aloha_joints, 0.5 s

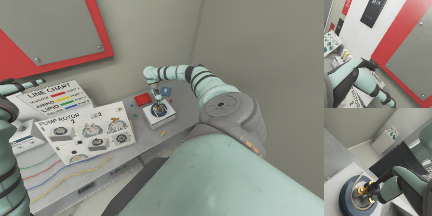R joints 53 57 -69 63 148 -123 -104, 401 -379 159, 0 1 -100, -93 36 0, 12, tips 15 22 104, 12 56 105, 5 38 53. L joints 43 14 -20 125 32 -104 147, 508 46 522, 63 -75 -22, -75 -65 8, 81, tips 13 10 103, 18 -89 104, 3 -89 105. Torso joints 448. Base. Head -45 52. Camera 47 -56 724, 44 -44 -79, -71 -71 0
[0.751, 0.242, -0.356, 2.190, 0.562, -1.811, 2.568, 1.00, 0.013, 0.010, 0.103, 0.018, -0.089, 0.104, 0.003, -0.089, 0.105, 0.923, 1.000, -1.198, 1.103, 2.588, -2.143, -1.810, 0.15, 0.015, 0.022, 0.104, 0.012, 0.056, 0.105, 0.005, 0.038, 0.053, 0.448, 0.000, 0.000, 0.000, -0.784, 0.903]

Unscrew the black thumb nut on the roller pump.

[0.746, 0.244, -0.357, 2.194, 0.561, -1.808, 2.568, 1.00, 0.013, 0.010, 0.103, 0.018, -0.089, 0.104, 0.003, -0.089, 0.105, 0.936, 0.973, -1.237, 1.393, 2.234, -2.384, -2.270, 0.00, 0.012, 0.040, 0.098, 0.015, 0.037, 0.098, 0.005, 0.037, 0.053, 0.449, 0.000, 0.000, 0.000, -0.782, 0.901]
